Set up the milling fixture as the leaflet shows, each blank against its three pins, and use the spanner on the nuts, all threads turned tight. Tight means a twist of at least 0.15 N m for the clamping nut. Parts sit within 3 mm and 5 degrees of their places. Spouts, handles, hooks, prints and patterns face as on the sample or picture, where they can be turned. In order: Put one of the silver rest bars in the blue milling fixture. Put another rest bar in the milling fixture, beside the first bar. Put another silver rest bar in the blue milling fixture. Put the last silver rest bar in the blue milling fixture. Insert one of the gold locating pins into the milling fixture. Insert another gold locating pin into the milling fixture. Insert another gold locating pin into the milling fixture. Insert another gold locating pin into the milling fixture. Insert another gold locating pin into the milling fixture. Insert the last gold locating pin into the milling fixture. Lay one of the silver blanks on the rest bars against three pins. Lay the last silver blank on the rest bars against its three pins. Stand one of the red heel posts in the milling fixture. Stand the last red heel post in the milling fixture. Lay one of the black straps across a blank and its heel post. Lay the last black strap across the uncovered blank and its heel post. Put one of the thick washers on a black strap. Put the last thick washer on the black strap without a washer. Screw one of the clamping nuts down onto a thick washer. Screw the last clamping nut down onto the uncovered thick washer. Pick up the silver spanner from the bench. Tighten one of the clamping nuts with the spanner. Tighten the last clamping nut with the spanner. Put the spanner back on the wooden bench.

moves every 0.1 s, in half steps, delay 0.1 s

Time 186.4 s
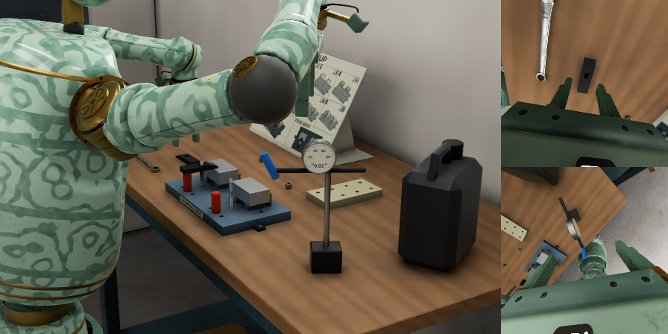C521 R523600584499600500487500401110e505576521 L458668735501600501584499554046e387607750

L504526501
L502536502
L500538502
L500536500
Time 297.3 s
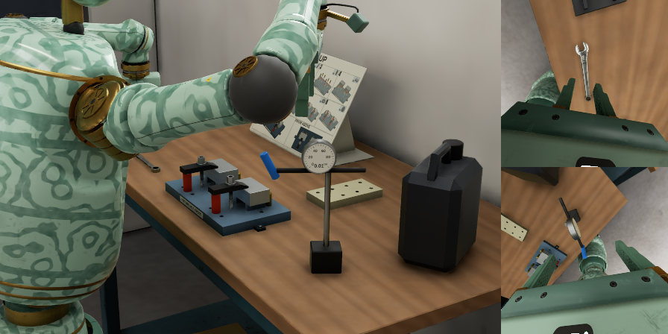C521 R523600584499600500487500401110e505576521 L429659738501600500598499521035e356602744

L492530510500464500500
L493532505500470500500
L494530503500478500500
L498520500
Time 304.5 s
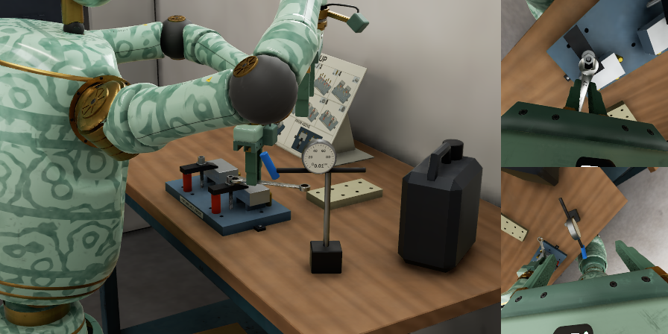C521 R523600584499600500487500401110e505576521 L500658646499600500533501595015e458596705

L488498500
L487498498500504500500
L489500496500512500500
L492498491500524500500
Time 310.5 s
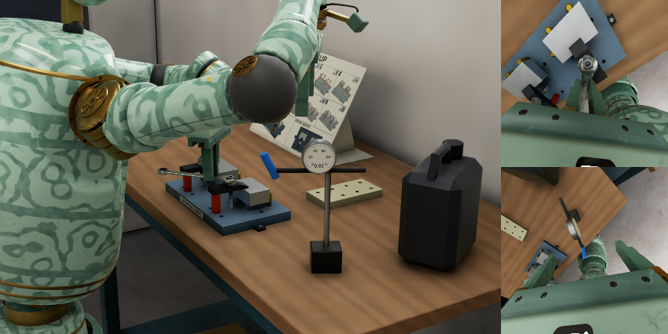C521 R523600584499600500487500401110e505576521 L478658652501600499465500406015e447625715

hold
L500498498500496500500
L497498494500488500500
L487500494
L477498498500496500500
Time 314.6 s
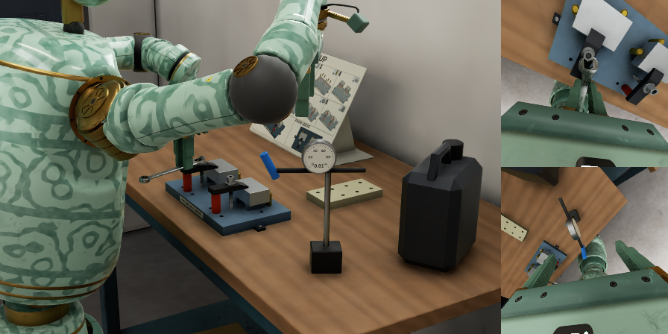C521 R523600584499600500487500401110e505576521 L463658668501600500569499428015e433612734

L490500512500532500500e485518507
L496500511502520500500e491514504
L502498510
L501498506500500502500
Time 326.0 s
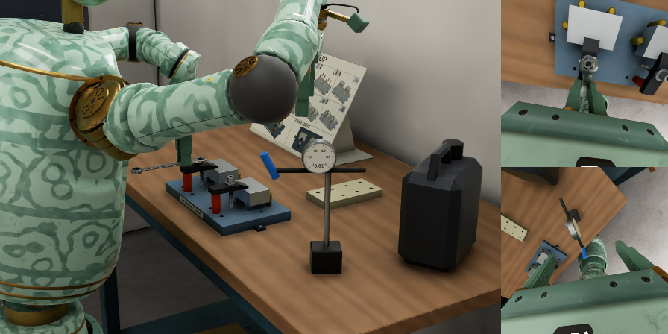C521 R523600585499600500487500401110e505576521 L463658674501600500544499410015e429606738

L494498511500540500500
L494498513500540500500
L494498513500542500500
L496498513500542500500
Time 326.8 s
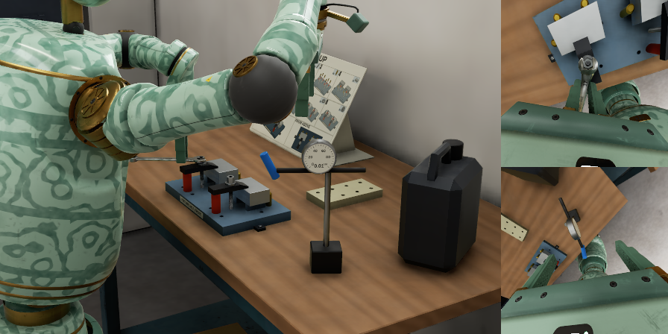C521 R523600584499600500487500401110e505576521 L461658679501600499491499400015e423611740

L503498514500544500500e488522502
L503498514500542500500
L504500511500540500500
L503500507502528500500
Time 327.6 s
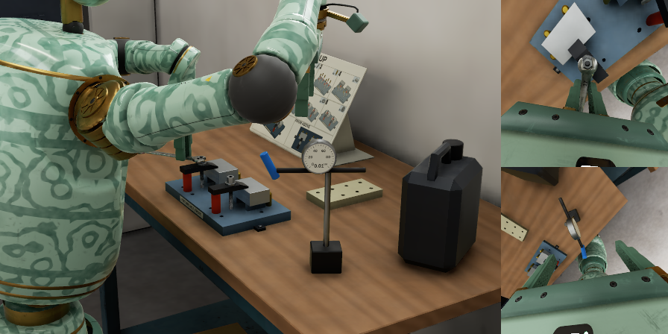C521 R523600584499600500487500401110e505576521 L462658682501600499458500409015e420616741

L495498497500490500500
L487498496500490500500
L477498498
L471498499
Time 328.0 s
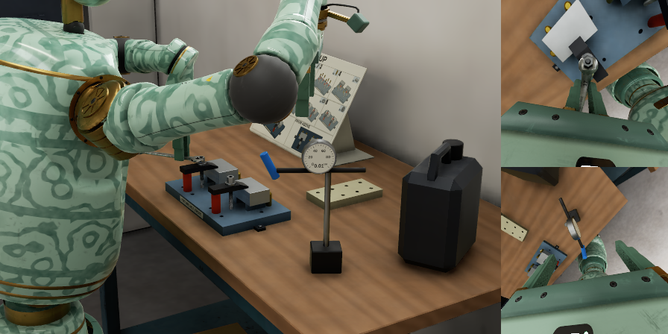C521 R523600584499600500487500401110e505576521 L460658682501600499463500407015e420615741

L470498502500498500500
L478496510500492500500
L487492519500484500500
L491490528500474500500
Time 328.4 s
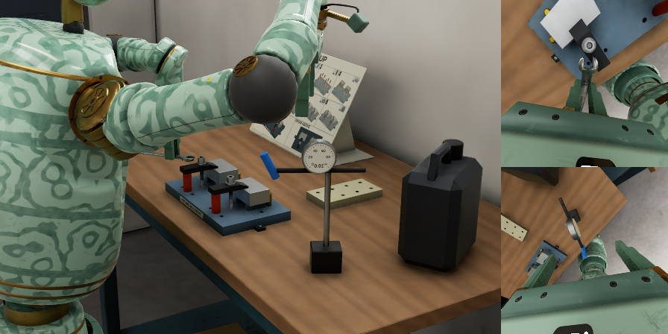C521 R523600584499600500487500401110e505576521 L455658683502600499467500406015e416614743

L491488536500466500500
L489488541500462502500
L489488541500462502500
L489488539500462500500
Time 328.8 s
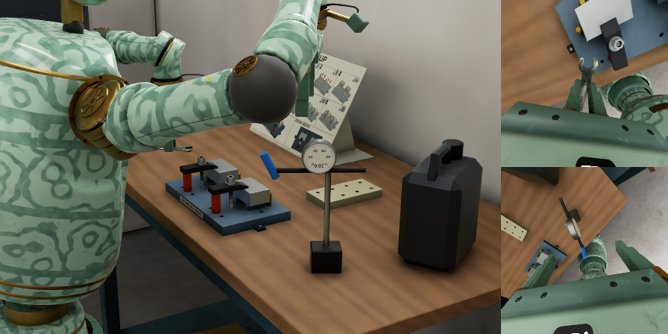C521 R523600584499600500487500401110e505576521 L453656691501600499491499400015e408611747

L487490539500462500500
L487492541502462500500
L487492541502462500500
L489492541500462500500
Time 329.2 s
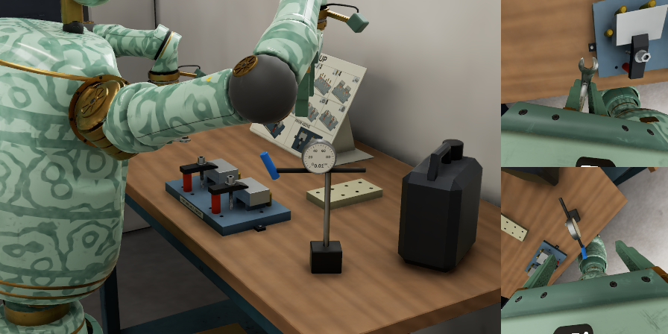C521 R523600584499600500487500401110e505576521 L451654700502600500519500402015e399608749

L487494541500462500500
L487496541500462500500
L485496539502462502500
L485496539502464502500
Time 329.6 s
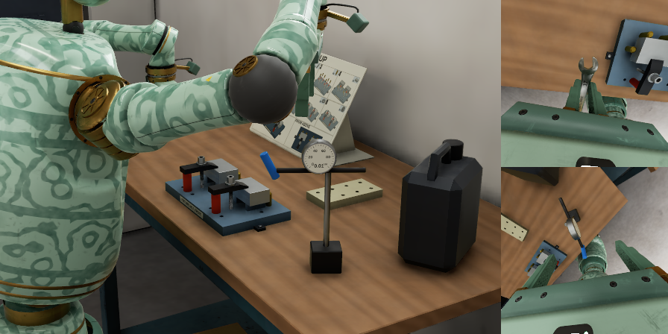C521 R523600584499600500487500401110e505576521 L448653708502600500545499411015e389606750

L485498539500464500500
L483502540500462500500
L483504540500462500500
L483506538500462500500
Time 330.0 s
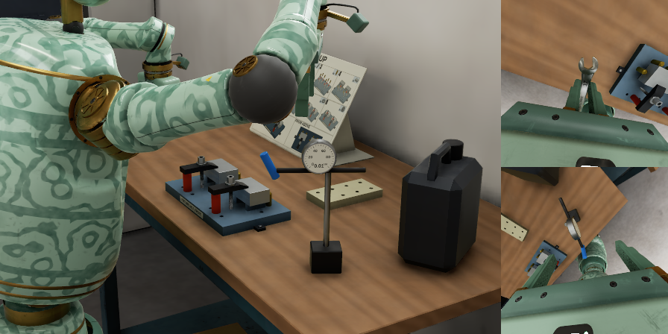C521 R523600585499600500487500401110e505576521 L445653717502600501568499427015e381604750

L480508536500462500500
L480510536500462500500
L480512534500462500500
L478514533500462502500
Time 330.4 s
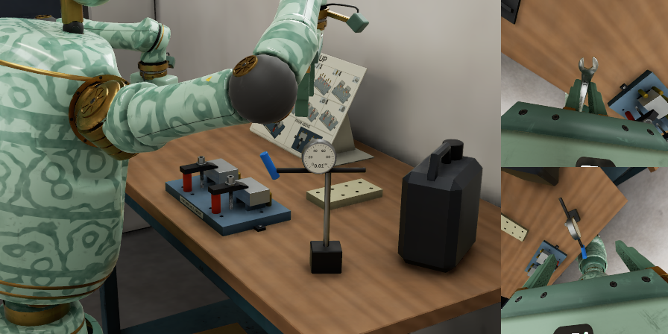C521 R523600584499600500487500401110e505576521 L441655725502600500586499448015e373604749

L477518531502464502500
L479520528502464500500
L479522528500462500500
L476524525500462500500
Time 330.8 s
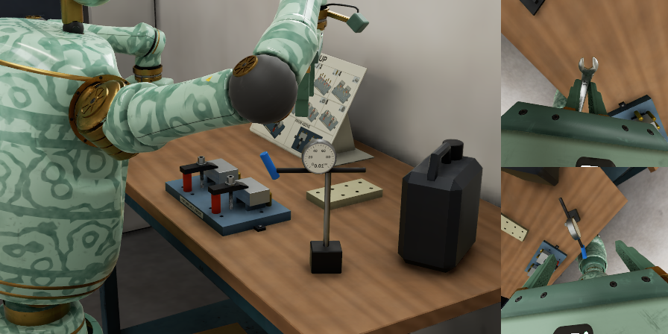C521 R523600584499600500487500401110e505576521 L437659731501600501596499474015e367604748

L476526523500462500500
L478528523500462500500
L480530522500462500500
L479532520500462500500
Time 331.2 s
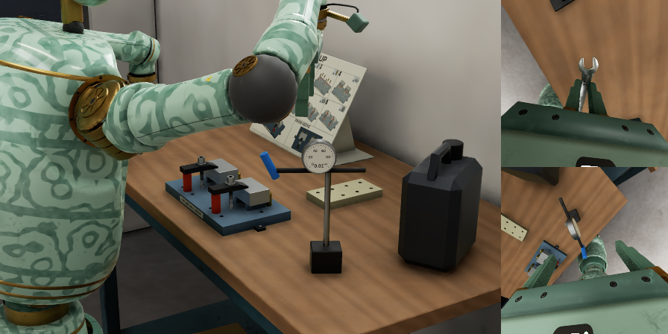C521 R523600584499600500487500401110e505576521 L432665737501600501600499502015e361604746

L481532518500464500500
L484534513500464500500
L488534510500464500500
L491532508502468500500
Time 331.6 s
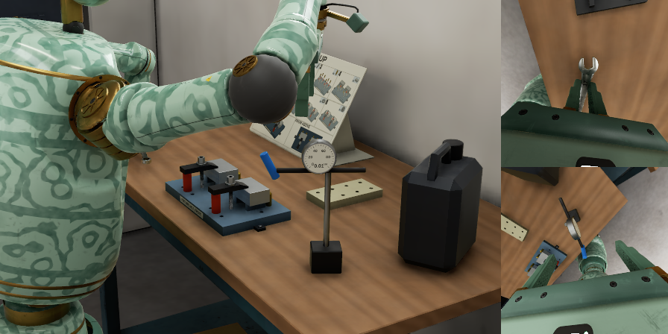C521 R523600584499600500487500401110e505576521 L429673740500600501596500529015e358604745

L493528505500474500500
L498522502500484500500
L500516500500492500500
hold
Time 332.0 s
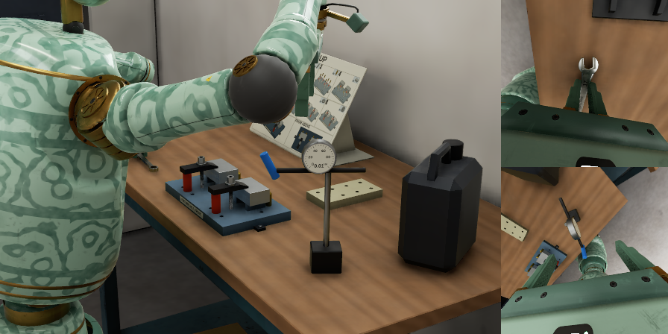C521 R523600585499600500487500401110e505576521 L428679741500600501590500544015e358605745

hold
L498500500
hold
L498500500500500500513
hold
L500500500
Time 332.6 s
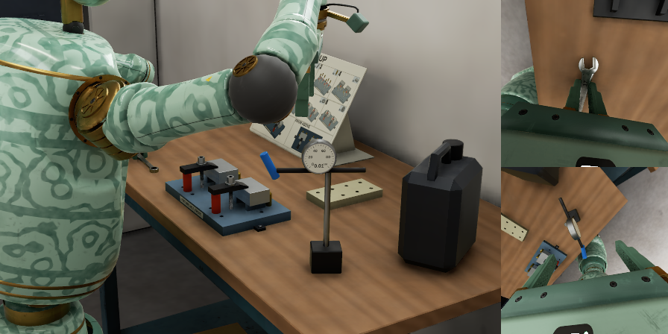C521 R523600584499600500487500401110e505576521 L428679741500600501590500544026e358605745

hold
L500498500
L500482500
L499462496500500500540
L499438482500500500540
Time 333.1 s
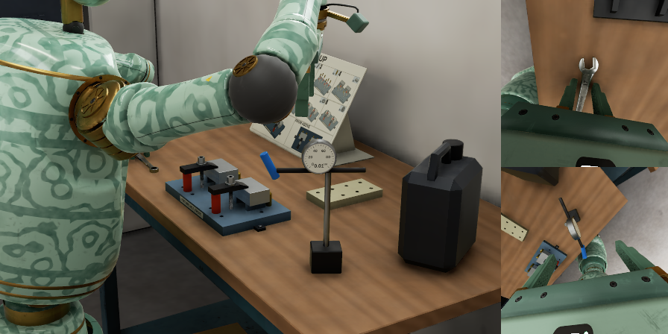C521 R523600585499600500487500401110e505576521 L428678741500600501590500544028e358605745

L496422466500500500540
L496412458
L496414458
L495430464
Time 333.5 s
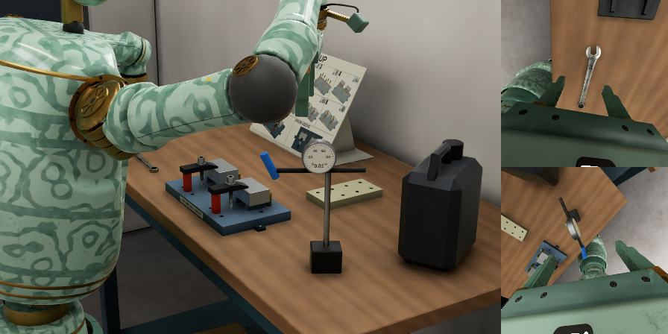C521 R523600584499600500487500401110e505575521 L427663735501600501590499545070e355602744

L495450474
L497474486
hold
hold
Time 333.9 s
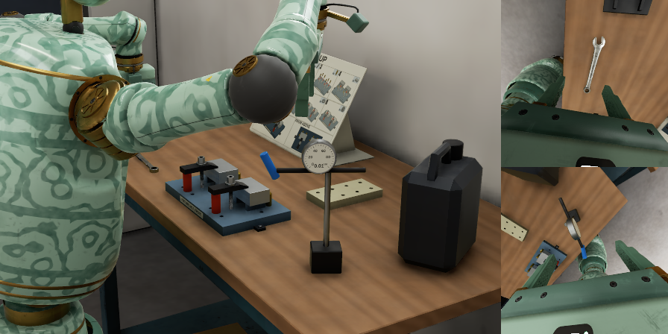C521 R523600584499600500487500401110e505575521 L427652730500600502590499544070e355601744

hold
hold
hold
hold
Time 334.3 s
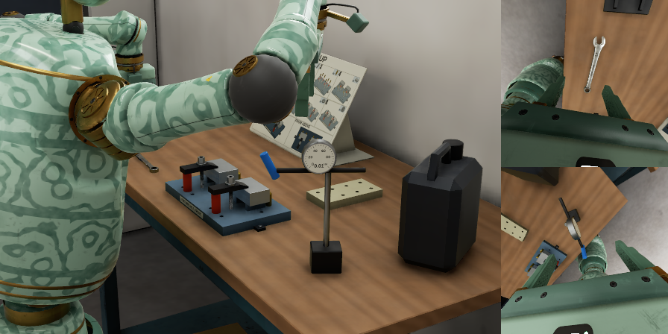C521 R523600584499600500487500401110e505576521 L427652730500600501590499544070e356601744

hold
hold
hold
hold
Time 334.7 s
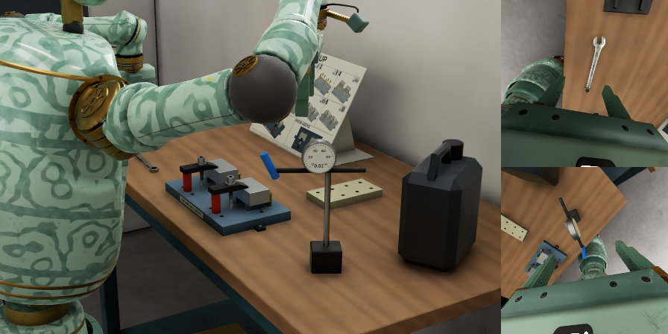C521 R523600584499600500487500401110e505576521 L427652730500600501590499544070e356601744

done
